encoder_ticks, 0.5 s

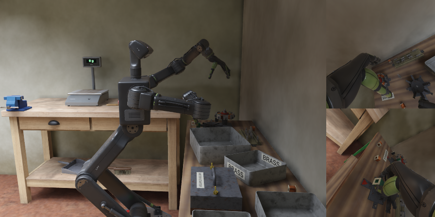R joints 81 15 -88 113 52 -64 22, 393 108 82, 28 -6 -96, 23 97 1, 8, tips 16 31 124, 16 64 125, 6 45 63, -10 43 56, -22 42 51. L joints 113 34 -74 88 78 -97 51, 535 154 369, 0 0 -100, -100 0 0, 96, tips 15 12 123, 21 -106 124, 4 -106 125, -13 -107 122, -28 -104 102. Torso joints 372. Base. Camera 127 -1639 562, 3 98 -21, 100 -3 -2
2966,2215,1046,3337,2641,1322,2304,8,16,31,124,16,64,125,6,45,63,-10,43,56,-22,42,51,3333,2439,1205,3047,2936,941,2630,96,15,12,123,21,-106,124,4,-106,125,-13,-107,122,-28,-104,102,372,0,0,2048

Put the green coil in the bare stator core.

2970,2225,1026,3344,2604,1354,2243,0,18,52,117,19,43,117,6,45,63,-10,43,56,-21,42,51,3333,2439,1205,3047,2936,941,2630,96,15,12,123,21,-106,124,4,-106,125,-13,-107,122,-28,-104,102,372,0,0,2048
